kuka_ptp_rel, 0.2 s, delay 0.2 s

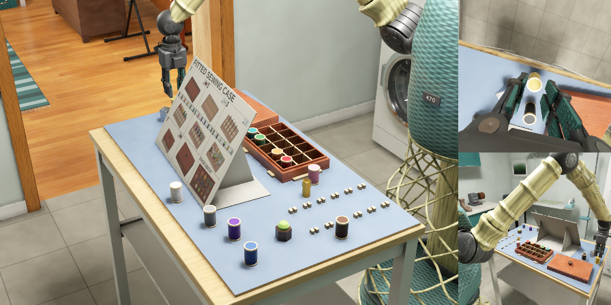R joints 147 32 -28 94 -13 -42 67, 624 -708 94, 0 -1 -100, -99 14 0, 35. Torso joints 605. Base. Camera 1631 1027 1032, -49 -70 -51, -81 59 -3

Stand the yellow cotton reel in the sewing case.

PTP_REL {A1 -0.63, A2 0.17, A3 0.18, A4 0.12, A5 0.09, A6 0.72, A7 -0.02}
GRIP(46.2)
